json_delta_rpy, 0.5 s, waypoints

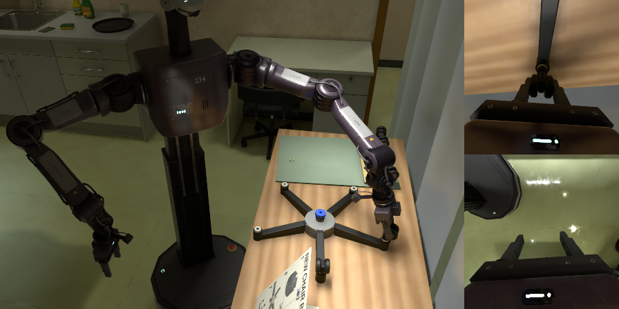R 286 -381 2, 0 0 -100, 86 -50 0, 75. L 605 514 87, 24 20 -95, -67 74 -1, 41. Base. Camera 1351 -314 1127, -77 28 -58, 37 93 -4

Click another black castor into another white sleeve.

{"right": {"position": {"x": -0.6, "y": -1.0, "z": -0.3}}, "left": {"position": {"x": -1.0, "y": -0.8, "z": -12.8}, "rotation": {"roll": -0.1, "pitch": 0.1, "yaw": 0.0}, "grip": 0.01}, "base": {"forward": 0.1, "left": 0.1, "turn_left": 0.0}}
